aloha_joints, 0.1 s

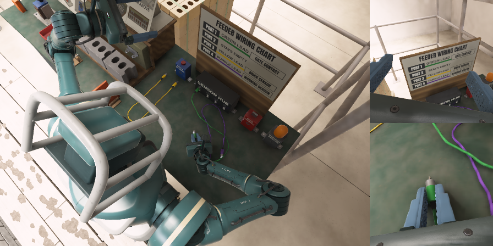R joints 71 32 -126 115 -20 -40 -81, 383 2 21, 51 64 -58, 78 -63 -1, 13. L joints 88 63 -21 131 -101 87 26, 388 228 592, 91 -35 -23, -40 -87 -27, 110. Torso joints 480. Base. Camera 57 -216 1071, 30 26 -92, 66 -75 0
[1.533, 1.098, -0.365, 2.293, -1.761, 1.520, 0.460, 1.00, 1.242, 0.564, -2.198, 2.008, -0.347, -0.697, -1.416, 0.12, 0.480, 0.000, 0.000, 0.000]

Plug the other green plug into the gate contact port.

[1.535, 1.097, -0.366, 2.293, -1.762, 1.521, 0.460, 1.00, 1.305, 0.605, -2.193, 2.078, -0.269, -0.750, -1.425, 0.00, 0.480, 0.000, 0.000, 0.000]
